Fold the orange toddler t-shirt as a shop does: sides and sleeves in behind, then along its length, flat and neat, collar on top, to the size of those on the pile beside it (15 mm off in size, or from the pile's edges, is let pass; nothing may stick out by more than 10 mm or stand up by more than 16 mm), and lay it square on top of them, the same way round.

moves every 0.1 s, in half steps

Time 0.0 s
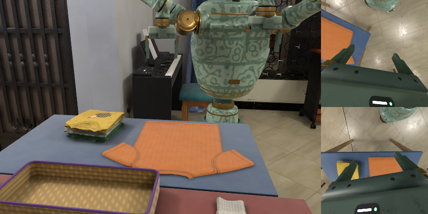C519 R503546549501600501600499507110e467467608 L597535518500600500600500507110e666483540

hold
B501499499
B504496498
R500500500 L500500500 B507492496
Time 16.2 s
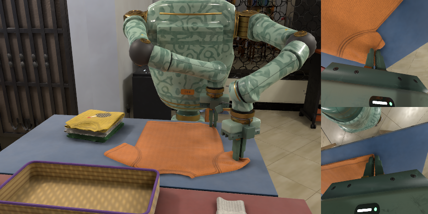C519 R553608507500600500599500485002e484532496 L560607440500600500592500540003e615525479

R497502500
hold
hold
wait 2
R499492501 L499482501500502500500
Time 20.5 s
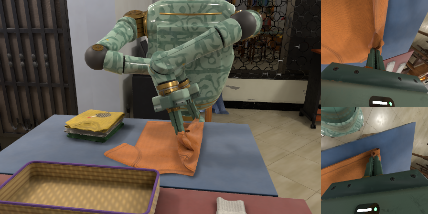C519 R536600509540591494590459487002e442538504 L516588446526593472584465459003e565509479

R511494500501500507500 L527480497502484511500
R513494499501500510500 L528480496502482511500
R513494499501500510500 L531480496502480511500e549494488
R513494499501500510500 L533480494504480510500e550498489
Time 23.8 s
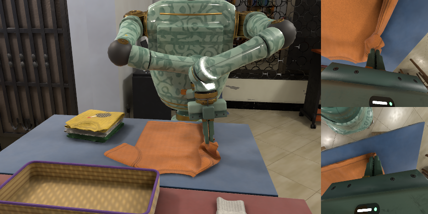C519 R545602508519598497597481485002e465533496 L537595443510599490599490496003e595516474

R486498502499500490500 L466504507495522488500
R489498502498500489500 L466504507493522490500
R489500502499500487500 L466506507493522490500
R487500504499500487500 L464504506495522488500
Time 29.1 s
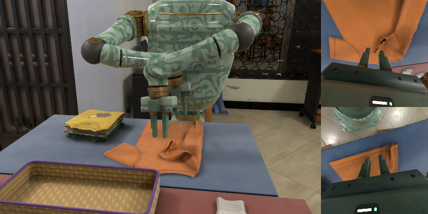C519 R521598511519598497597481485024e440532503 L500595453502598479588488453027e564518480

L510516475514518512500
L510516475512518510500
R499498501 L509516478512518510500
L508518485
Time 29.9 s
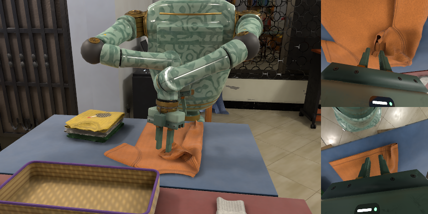C519 R521598511519598497597481485024e440532503 L502604447492599489581500442027e570526479

L501522499
L500512500
L500504500
hold
hold
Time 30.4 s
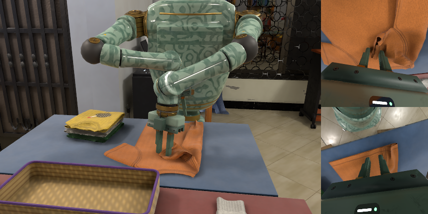C519 R521598511519598497597481485024e440532503 L502606447492599489581500442027e569528480

L503498500500500500494
L506498497500500500487
L507500496
L507500496500500500495
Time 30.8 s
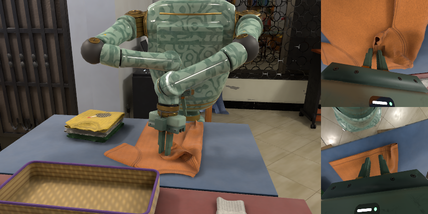C519 R521598511519598497597481485024e440532503 L503606446492599489581500442014e569528480

L507500496
L507498496500500500495
L504498496
hold
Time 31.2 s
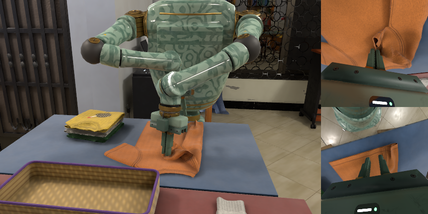C519 R521598511519598497597481485024e440532503 L504606445492599489581500442003e570527479

L503500500
L501498501
L507486502500498500500
L513472502501496499500
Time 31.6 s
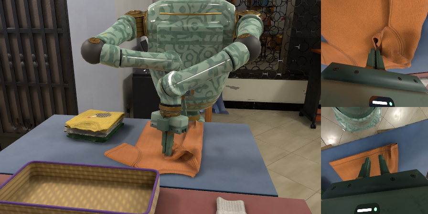C519 R521598511519598497597481485024e440532503 L505605445492599489582500442003e571527479

L514464501501496499500
L515462502503494500500
L524458502504488499500
L537452502504482499500
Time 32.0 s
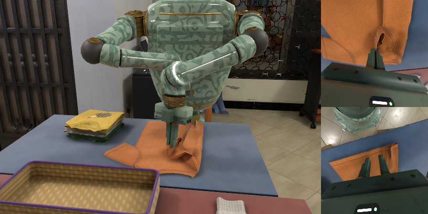C519 R521598511519598497597481485024e440532503 L508597445494599490585500447003e576521477

L542450502504480496500
L542448502504480496500e539472492
L541448503506480497500
L542450502504480499500
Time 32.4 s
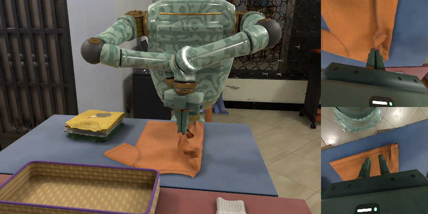C519 R521598511519598497597481485024e440532503 L517586445496600492592500460003e585514475

L544460500504478499500
L545468499504476499500
L547474498504474499500
L547474495503474497500
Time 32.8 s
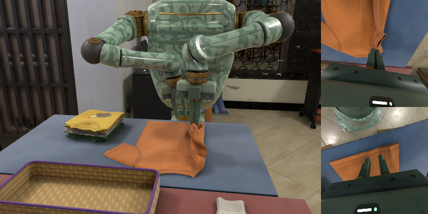C519 R521598511519598497597481485024e440532503 L527579445498600494597501476003e594510474

L547474495503474497500
L545476496504474499500
L547490498504476499500
L547506495503478500500
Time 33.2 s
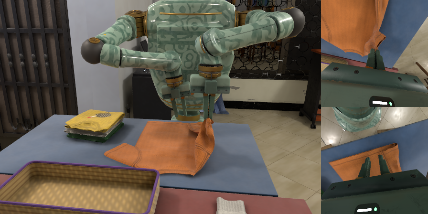C519 R521598511519598497597481485024e440532503 L535575444500600497600500492003e602507475

L547514492503478500500
L546516493503478500500
L547516495504478499500
L544514495503480500500
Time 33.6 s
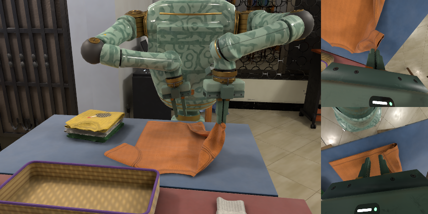C519 R521598511519598497597481485024e440532503 L545578443500600499600500509003e609509476

L527508497501486499500
L510502499
hold
hold
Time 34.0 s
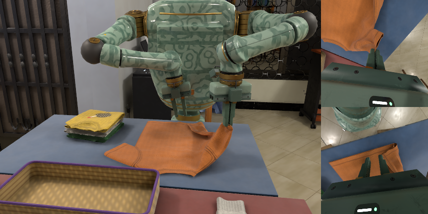C519 R521598511519598497597481485024e440532503 L550580442501600500599499517003e611510477

hold
hold
hold
L510510499500496500500
L520522495500492500500
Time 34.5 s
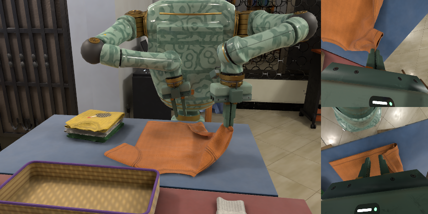C519 R521598511519598497597481485024e440532503 L551581442501600500598499518003e612510477

L526528493499490501500
L526528493499490501500
L524526491500490500500
L523526492500492500500
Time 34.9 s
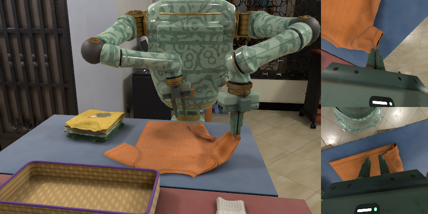C519 R521598511519598497597481485024e440532503 L556586440500600500597500524003e615513478

R500500500 L516526494
L507524496500498500500
L503522497
L499520499
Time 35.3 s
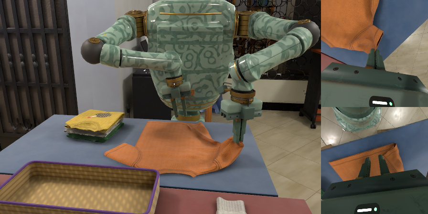C519 R521598511519598497597481485024e440532503 L558592439500600500596500527003e615517478

L484514501500508497500
L469508504500516492500
L459504505502518490500
L459502505502518490500
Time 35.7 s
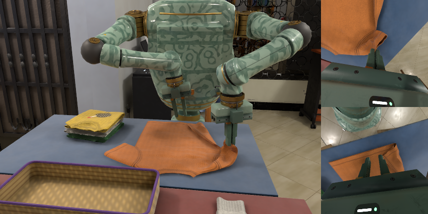C519 R521598511519598497597481485024e440532503 L552594439506600501598494516003e608517476

L457500507498520491500
L456500508495522491500
L453500508495522491500
L453500508495520491500
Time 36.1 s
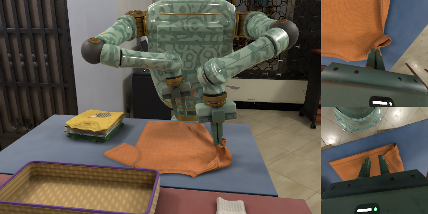C519 R521598511519598497597481485024e440532503 L542595441512599497599488501003e597516475

L454500507495520491500
L454500507495522491500
L453498508495522491500
L457500507495520491500
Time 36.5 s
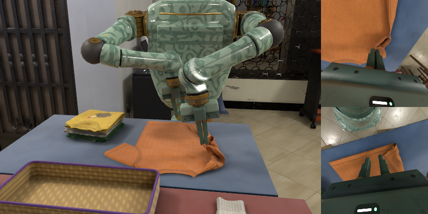C519 R521598511519598497597481485024e440532503 L532595442518598491597481486003e586516475

L472500504497512494500
hold
hold
hold
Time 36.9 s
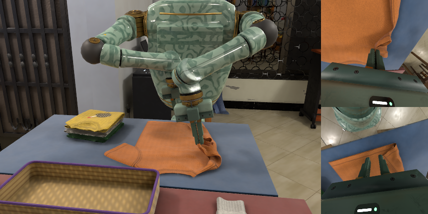C519 R521598511519598497597481485024e440532503 L530595442519598490596479483003e581516475

hold
hold
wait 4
L484500501497508497500
L469502502495516494500
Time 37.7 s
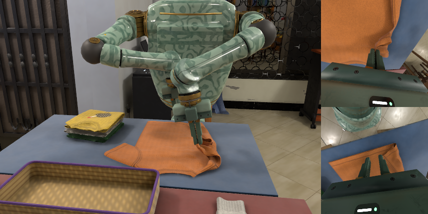C519 R521598511519598497597481485024e440532503 L529595442519597489596479482003e580516475

L460504501493518493500
L460504501493518493500
L460502501495518494500
L460504501495518494500
